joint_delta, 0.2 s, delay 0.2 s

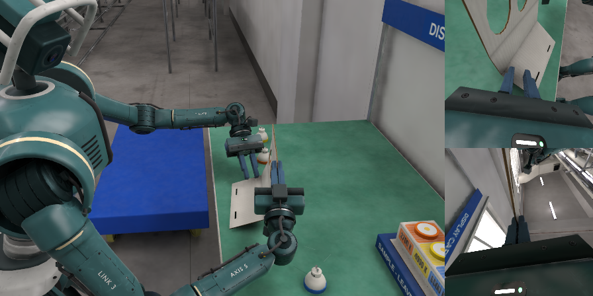R joints 25 17 -18 81 -47 55 87, 545 -60 190, 29 87 39, -95 32 -1, 2. L joints 48 31 -41 67 -81 79 -75, 549 134 47, -1 -79 -61, -100 1 1, 20. Torso joints 407. Base. Camera 207 -823 704, 22 84 -49, 96 -27 -2

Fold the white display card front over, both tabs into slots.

R493488514499456620252498 L498492496482497497487499 B500500500
